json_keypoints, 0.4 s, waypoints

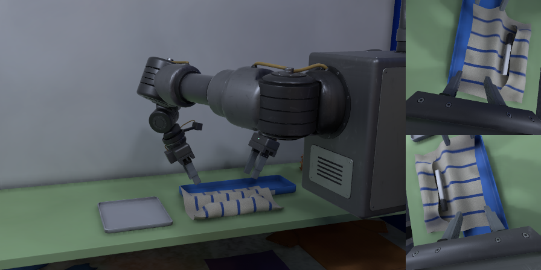R 628 5 69, 1 42 -91, 99 -11 -4, 50. L 653 191 68, -8 -42 -90, -99 12 4, 50. Base. Camera -603 712 524, 89 -39 -23, -40 -92 1
{"right": {"points": [627.1, -45.6, 177.5, 593.4, 9.0, 70.3, 662.9, 1.3, 67.3]}, "left": {"points": [663.1, 241.1, 176.3, 618.5, 194.9, 69.1, 687.9, 186.6, 66.6]}, "base": [0.0, 0.0, 0.000]}

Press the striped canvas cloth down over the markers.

{"right": {"points": [638.2, -47.0, 176.7, 609.2, 7.0, 67.8, 678.8, -0.7, 67.9]}, "left": {"points": [673.8, 239.1, 174.3, 632.5, 192.5, 66.0, 702.0, 184.3, 65.6]}, "base": [0.2, 0.0, 0.000]}
